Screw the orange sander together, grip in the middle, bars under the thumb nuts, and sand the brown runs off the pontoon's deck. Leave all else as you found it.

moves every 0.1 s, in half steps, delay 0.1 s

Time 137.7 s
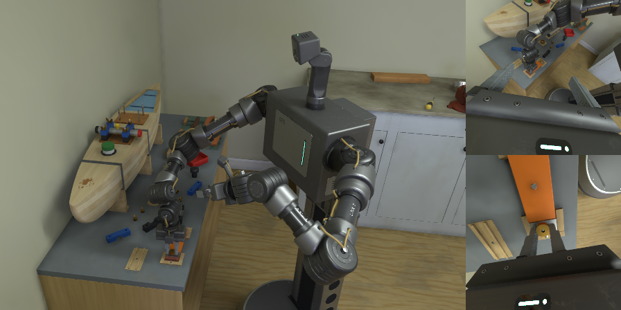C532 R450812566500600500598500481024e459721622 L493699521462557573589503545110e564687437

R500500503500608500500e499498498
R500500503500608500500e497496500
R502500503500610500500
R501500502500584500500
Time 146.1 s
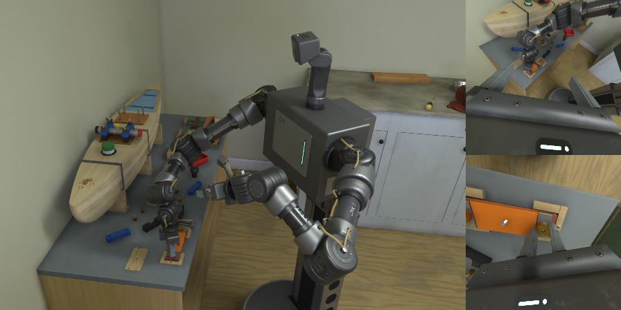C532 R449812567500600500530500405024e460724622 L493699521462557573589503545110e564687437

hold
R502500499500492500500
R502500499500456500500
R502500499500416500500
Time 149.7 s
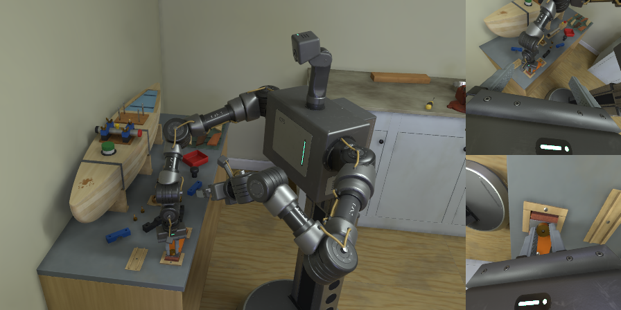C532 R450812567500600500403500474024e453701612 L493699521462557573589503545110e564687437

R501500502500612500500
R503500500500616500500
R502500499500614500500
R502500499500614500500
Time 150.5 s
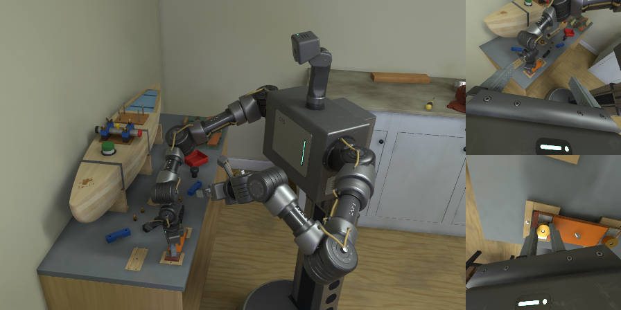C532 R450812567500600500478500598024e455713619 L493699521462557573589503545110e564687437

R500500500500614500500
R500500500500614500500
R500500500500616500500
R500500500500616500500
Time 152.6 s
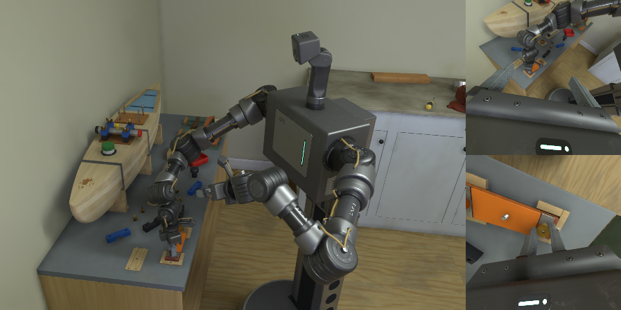C532 R450812567500600500545500411024e460723622 L493699521462557573589503545110e564687437

hold
hold
hold
hold
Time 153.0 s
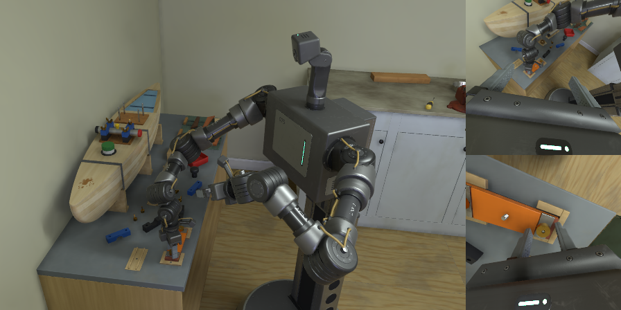C532 R450813567500600500545500411046e460723622 L493699521462557573589503545110e564687437

R500496500
R500480500e490482503
R498460501e478462504
R500434507500496500500e467438509
R501416519500490500522e460418520
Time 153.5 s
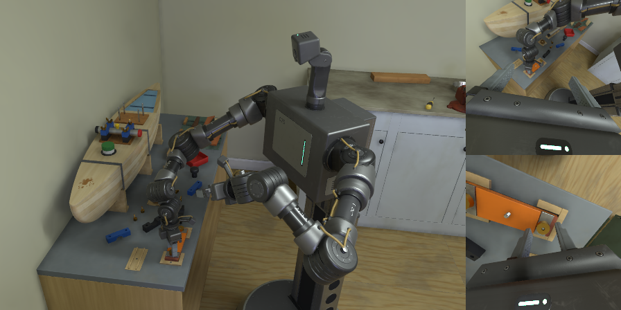C532 R449809567500600500545500411046e458720623 L493699521462557573589503545110e564687437

R504420549500474500500e457406546
R507438584502456499500e463412574
R510468615502442499500e476438599
R510488629502434499500e490464619
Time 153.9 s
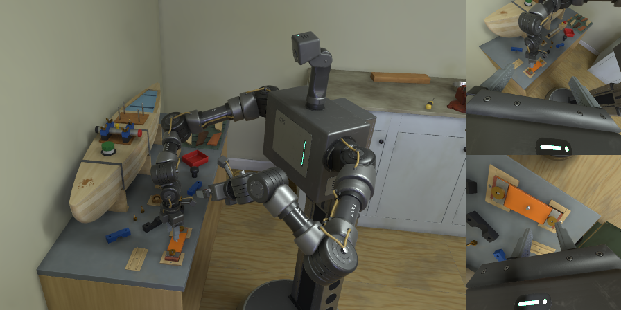C532 R450793576499600500560500420046e449702632 L493699521462557573589503545110e564687437

R511500636502430499500e502478625
R510500632499430498500
R512500631499430498500
R513500632502430499500
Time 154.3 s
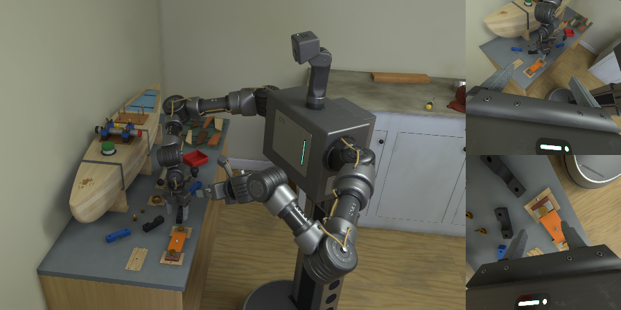C532 R452792603500600500591500458068e449696657 L493699521462557573589503545110e564687437

R513500632500430500500
R510502632500430500500
R510502632500428500500
R510500632500428500500
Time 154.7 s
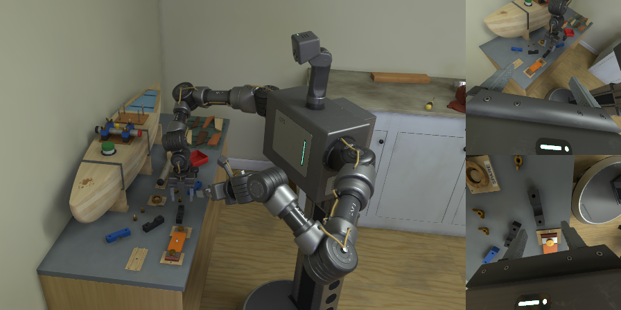C532 R454792630500600500600500507068e458693683 L493699521462557573589503545110e564687437

R512500631500430500500
R510500632501430502500
R509500630501430502500
R510500632500428500500
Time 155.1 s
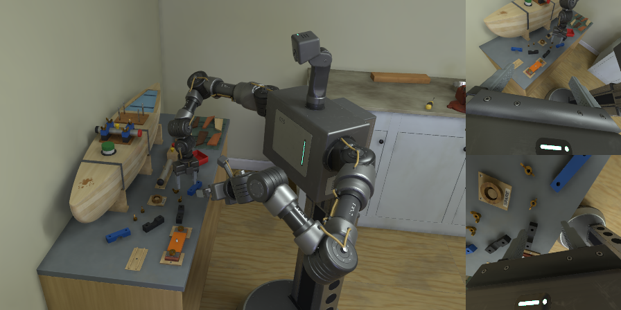C532 R457792658500600500584500554068e473688705 L493699521462557573589503545110e564687437

R512500631500428500500
R511500633500428500500
R512500631500430500500
R510502629501430502500
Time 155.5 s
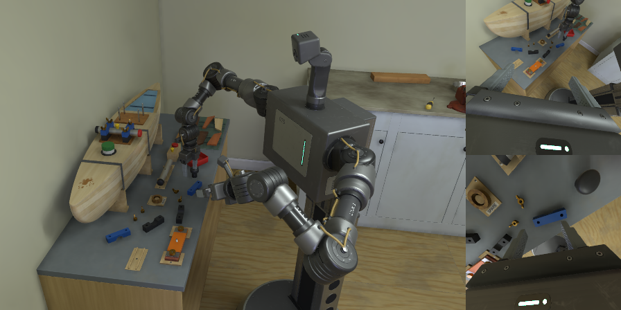C532 R459792685500600500547500588068e490682720 L493699521462557573589503545110e564687437

R508508616501436502500
R507518594500448500500
R504524559500468500500
R501526524500486500500
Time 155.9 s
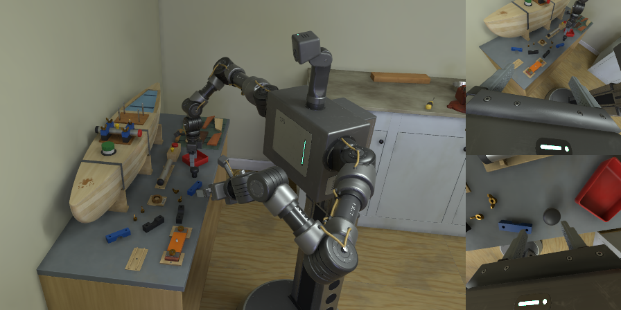C532 R461794710500600500504500600068e499679725 L494699521462557573589503545110e564687437

R501520504
R500512500501498502500
hold
hold
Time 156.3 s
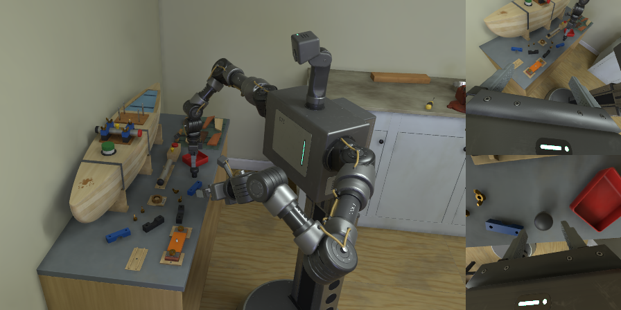C532 R461798713500600500497500600068e497680724 L493699521462557573589503545110e564687437

R500500500
hold
R500500500
hold
hold
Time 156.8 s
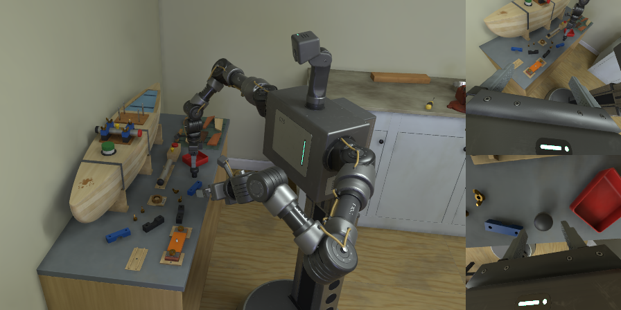C532 R461799713500600500497500600068e497680724 L493699521462557573589503545110e564687437

R503514500
R503528500
R502536499
R503538500
R503538500
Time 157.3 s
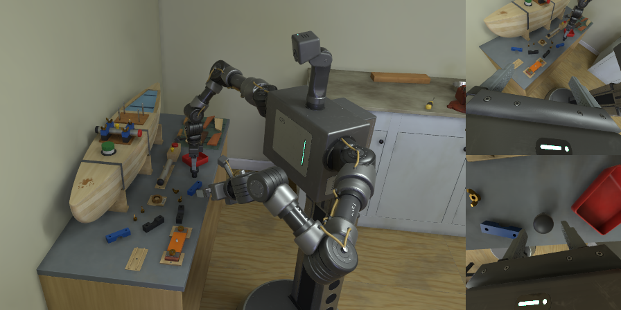C532 R461803713500600500497500600068e495682723 L493699521462557573589503545110e564687437

R501534502
R500530500
R502526499
R502514499
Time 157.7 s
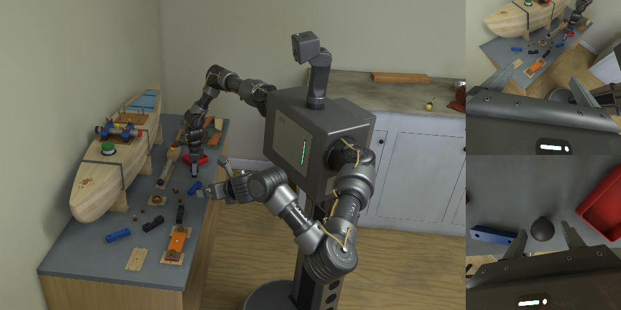C532 R461811713500600500497500600068e490686720 L493699521462557573589503545110e564687437

R500504500
hold
R500500500500500500466
hold
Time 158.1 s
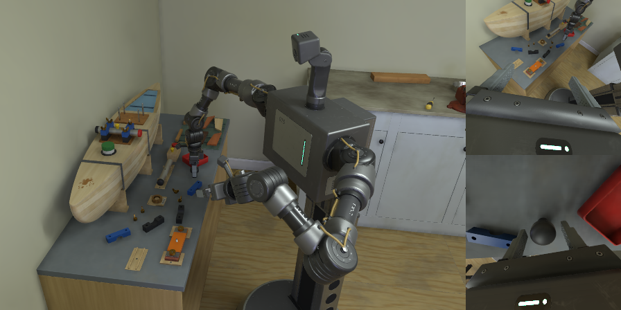C532 R461813713500600500497500600068e489687719 L493699521462557573589503545110e564687437

hold
hold
hold
hold
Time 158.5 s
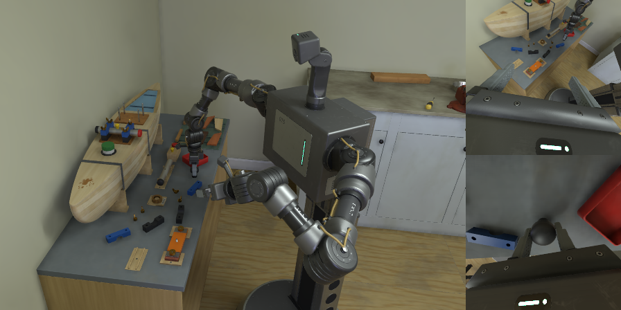C532 R461813713500600500497500600044e489687719 L493699521462557573589503545110e564687437

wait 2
R500482500
R500460500
R500434500
R501416494500498500500
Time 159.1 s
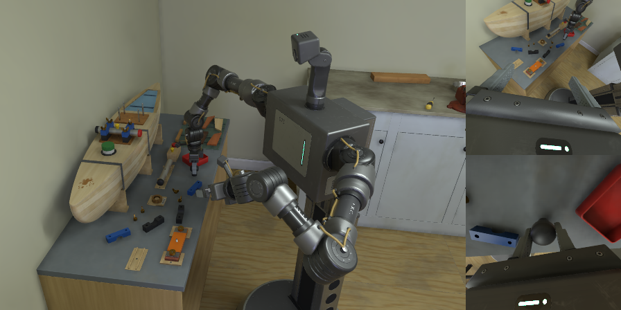C532 R461809713500600500497500600044e491685721 L493699521462557573589503545110e564687437

R500408480500488500500
R498414460499474498500
R493438426500454497500
R489462397502436499500
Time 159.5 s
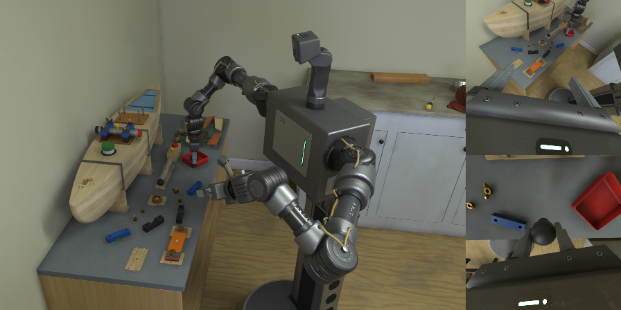C532 R461791709499600500488500599044e501677726 L494699521462557573589503545110e564687437

R486484379500424500500
R486496373499420498500
R488500372499420498500
R488500372500420500500
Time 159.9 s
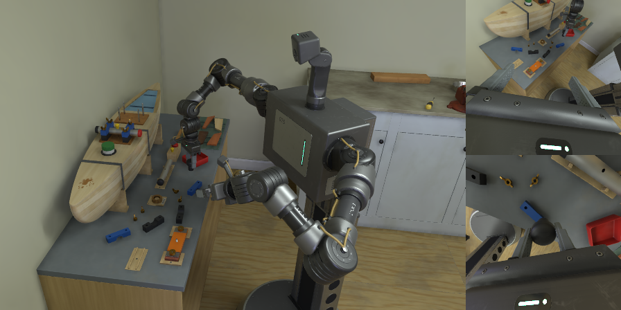C532 R459786686500600500441500581044e492680722 L493699521462557573589503545110e564687437

R488500372500420500500e415530431
R490500371499420498500e412526421
R487498371499420498500e412520411
R488500372500420500500
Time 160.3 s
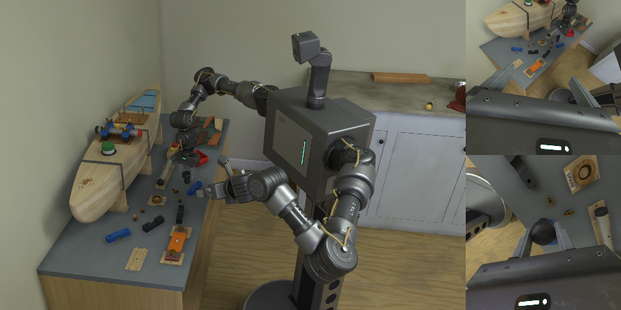C532 R456786659500600500406500535044e475687708 L493699521462557573589503545110e564687437

R488500372498420501500
R488500372498420501500
R488500372500420500500
R489500374500420500500
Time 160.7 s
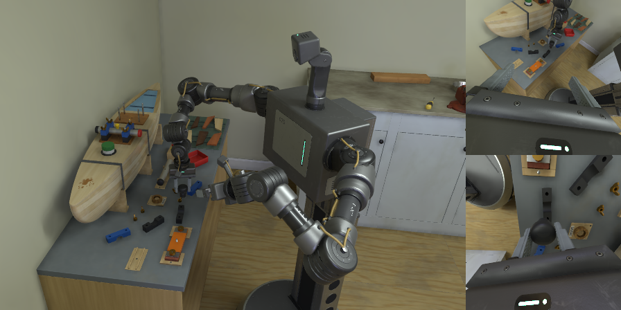C532 R454786633500600500403500477044e459691687 L493699521462557573589503545110e564687437

R489500374500420500500
R489498374500422500500e462498374
R489500377498424501500e468482369
R489506387498428501500e478478379
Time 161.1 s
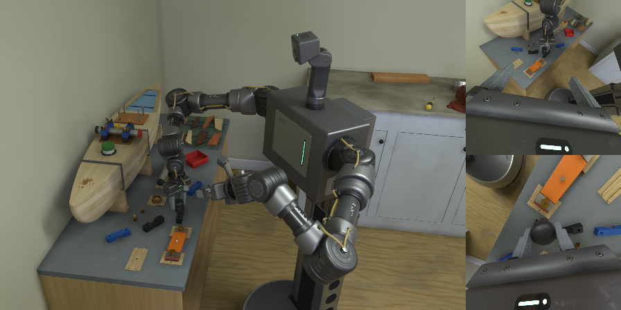C532 R451787606500600500431500428044e449693661 L493699521462557573589503545110e564687437

R492522412500442500500
R493536440500462500500
R497540470498480501500
R498532491498492501500
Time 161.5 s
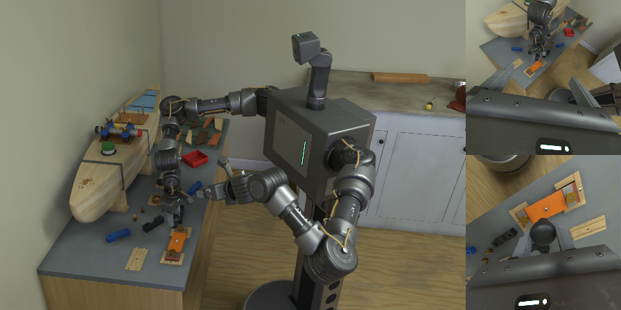C532 R450791587500600501466501406044e447693640 L493699521462557573589503545110e564687437

R500520500
R500510500
R502504499
hold
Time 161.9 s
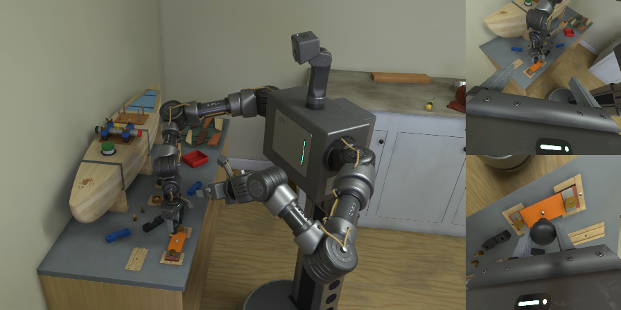C532 R449796586500600500470500405044e448696638 L493699521462557573589503545110e564687437

hold
hold
hold
R506510498
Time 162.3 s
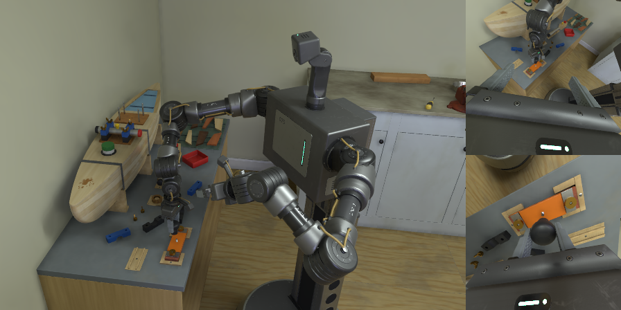C532 R450796586500600500470500405044e448696638 L493699521462557573589503545110e564687437

R512522496
R512528496
R509524496
R506518498
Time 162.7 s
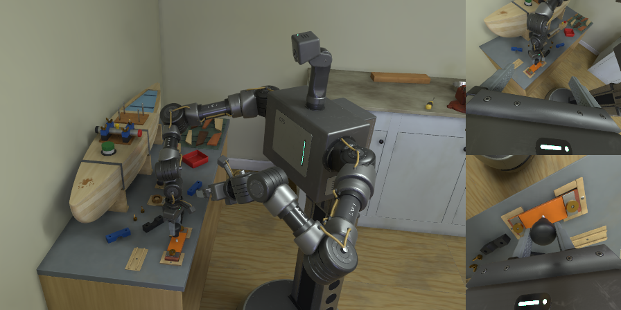C532 R451800585500600500470500405044e448699637 L493699521462557573589503545110e564687437

R503512498
R500510500
R501510502
R501510502
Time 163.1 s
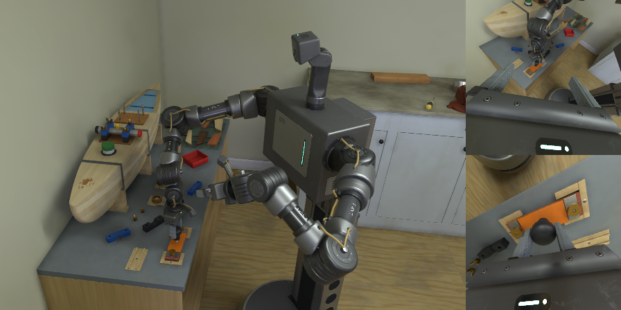C532 R452803584500600500470500405044e449701636 L493699521462557573589503545110e564687437

R500510500
R500512500
R500512500
R500508500
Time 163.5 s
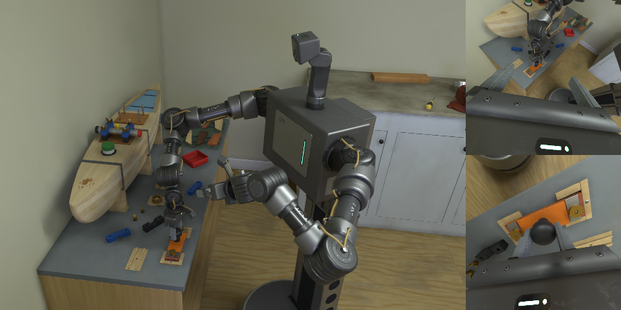C532 R452805585500600500470500405044e449702635 L493699521462557573589503545110e564687437

hold
hold
R501504502500544500500
R501504502500590500500
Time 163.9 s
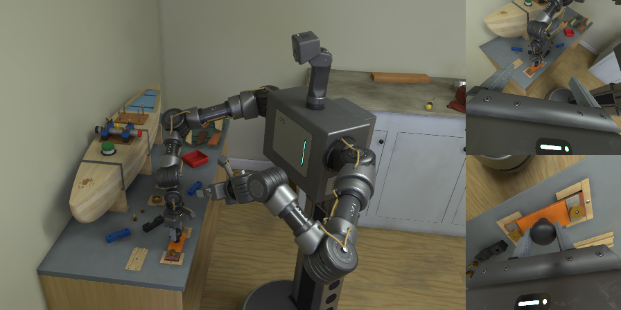C532 R452806585500600500467500405044e449703635 L493699521462557573589503545110e564687437

R501504502500612500500
R501504502500614500500
R503504500500612500500
R503504500500614500500
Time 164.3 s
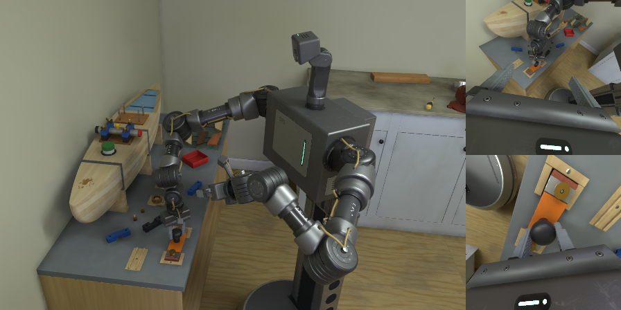C532 R452806585500600500410500455044e451707637 L493699521462557573589503545110e564687437

R503504500500616500500
R503504500500614500500
R503504500500612500500
R502504499500614500500e504510502
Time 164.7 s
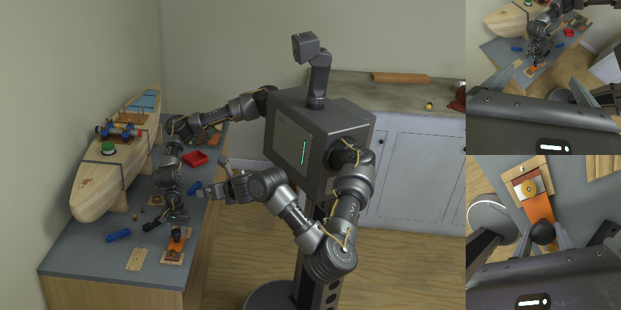C532 R452806585500600500406500534044e452712640 L493699521462557573589503545110e564687437

R502504499500616500500e500500500
R502504499500614500500
R500504500500612500500e500502497
R500504500500614500500
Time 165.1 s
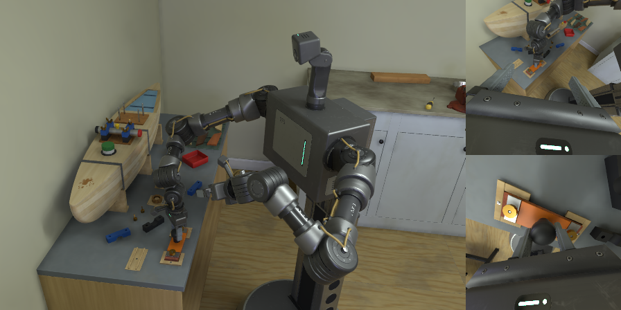C532 R452806585500600500460500592044e453714640 L493699521462557573589503545110e564687437

R500504500500614500500e499498496
R500504500500614500500
R500504500502614499500e499498496
R500504500502614499500
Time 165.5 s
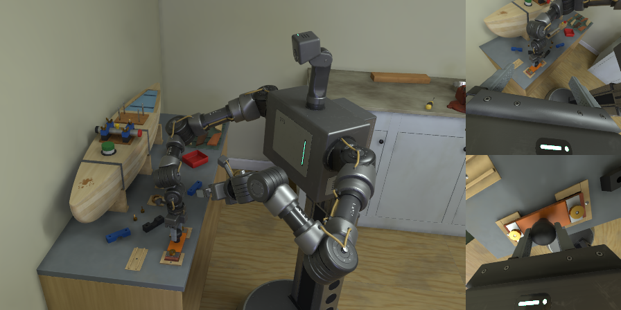C532 R452806584500600500539500592044e453714640 L494699521462557573589503545110e564687437

R500504500500614500500e499498498
R500504500500614500500e499498498
R500504500502614499500
R500504500500614500500e502502499
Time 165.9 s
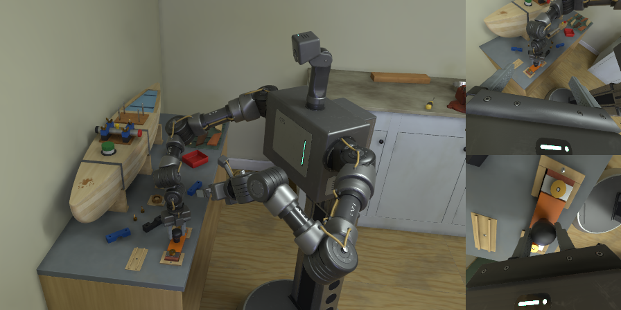C532 R452806584499600500594500535044e453713640 L494699521462557573589503545110e564687437

R500504500499614498500
R500504500499614498500e499498498
R501504502500614500500
R501504502499612498500e497496500
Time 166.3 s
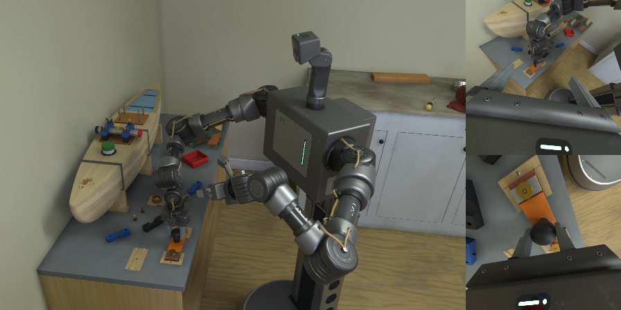C532 R452806584499600500590501456044e453714640 L494699521462557573589503545110e564687437

R501504502499614498500
R501504502499606498500
R501504502499568498500e505510504
hold
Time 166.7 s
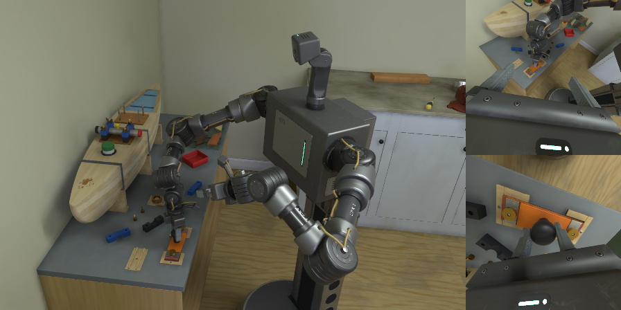C532 R452806584500600500535500406044e453715640 L493699521462557573589503545110e564688437

hold
hold
R500504500499500498510
hold
hold
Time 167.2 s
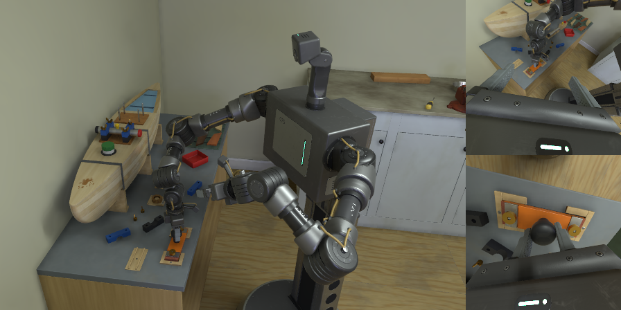C532 R452806584500600500530500405044e453714640 L493699521462557573589503545110e564687437

hold
R500500500500494500500
R503498500500456500500
R502498499500414500500
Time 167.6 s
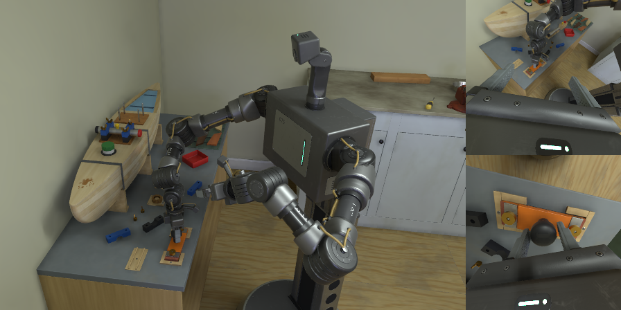C532 R452807585500600500532500405054e454715640 L493699521462557573589503545110e564687437

R500498500498392501500
R500500500500388500500e490476493
R500500500500388500500
R502498499500388500500
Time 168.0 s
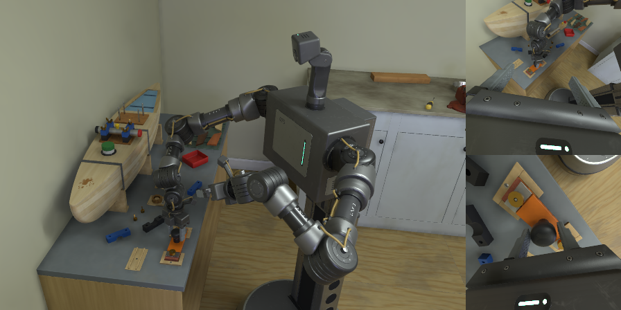C532 R452807585500600500585500448054e452711639 L493699521462557573589503545110e564687437

R502498499500386500500
R503500500500386500500e492474489
R503500500500388500500
R500498500500388500500
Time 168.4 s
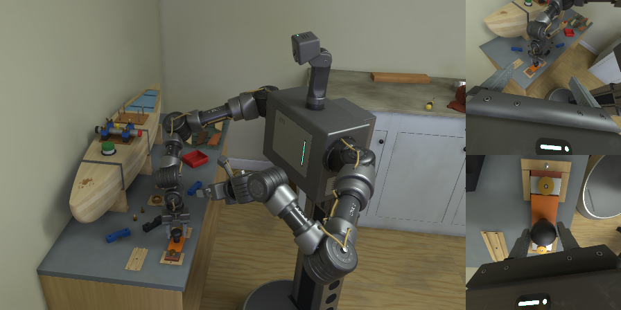C532 R452807584500600500597500526054e450707637 L493699521462557573589503545110e564687437

R500500500500390500500
R501500502500388500500e494472485
R501500502500388500500
R500498500500388500500
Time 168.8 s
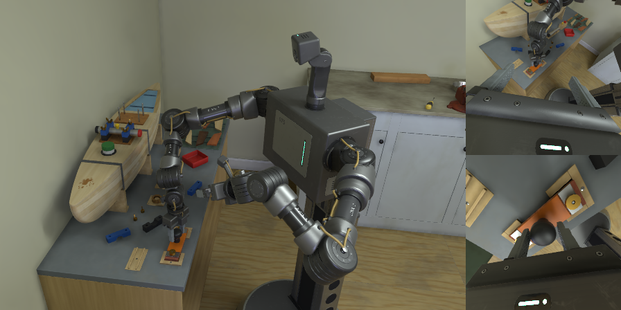C532 R453807585500600500548500588054e449702634 L493699521462557573589503545110e564687437

R500500500500388500500
R498498501499388498500
R498498501499388498500e497486490
R500500500500386500500e499492496
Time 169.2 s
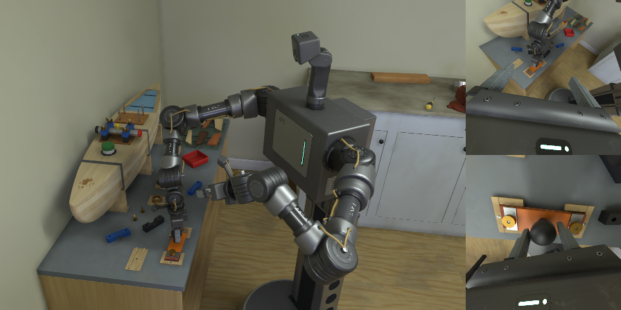C532 R452806585500600500470500595054e448697631 L493699521462557573589503545110e564687437

R501500502500386500500e500500500
R500498500500390500500
R498500501500388500500e500500503
R499498498498386501500e500504507
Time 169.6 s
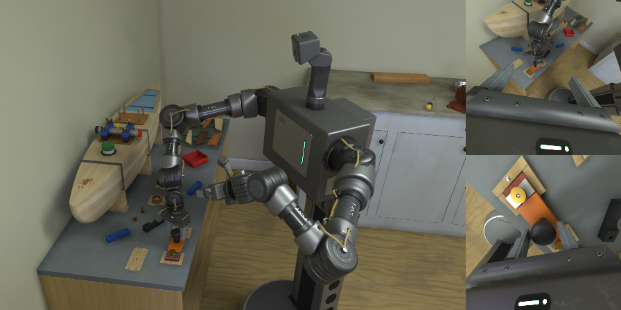C532 R452806585500600501410500544054e448696630 L493699521462557573589503545110e564687437

R500500503500388500500e500504507
R500500500500390500500e500498500
R500500500500388500500e499496496
R499498498500386500500e500500500
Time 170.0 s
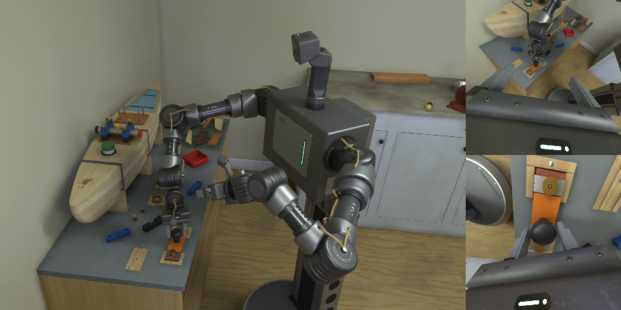C532 R452806585500600500406500466054e448696630 L493699521462557573589503545110e564687437

R499498498500388500500
R500500500500396500500
R500500500499432498500
hold
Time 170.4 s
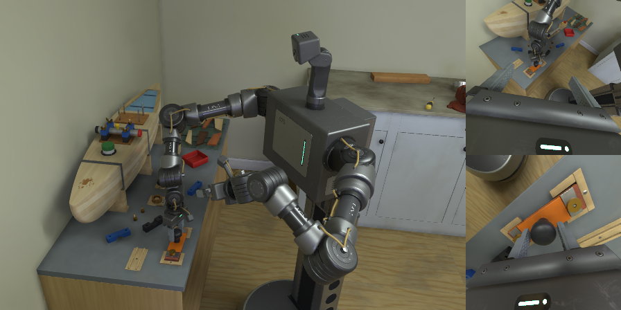C532 R452806585499600500459500409054e448694629 L493699521462557573589503545110e564687437

R500500500500496500500
R500500500500500500480
hold
hold
